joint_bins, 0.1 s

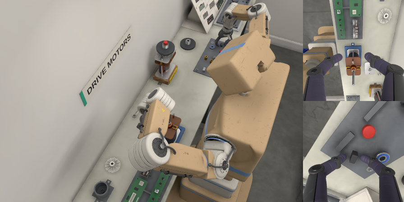R joints 90 84 -124 64 -51 10 36, 255 -708 26, 9 -11 -99, 76 64 0, 28, tips 0 -23 146, 0 22 147. L joints 144 32 -112 126 -69 40 4, 296 217 317, 0 0 -100, 100 1 0, 46, tips 0 31 146, 0 -31 146. Torso joints 487. Base. Camera 19 687 1388, 28 -49 -83, -89 -45 -4

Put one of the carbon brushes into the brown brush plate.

128 128 128 128 128 128 128 54 128 130 128 128 126 128 128 128 128 128 128 128 128 93 128 128 128 128 128 128 128 128 128 128
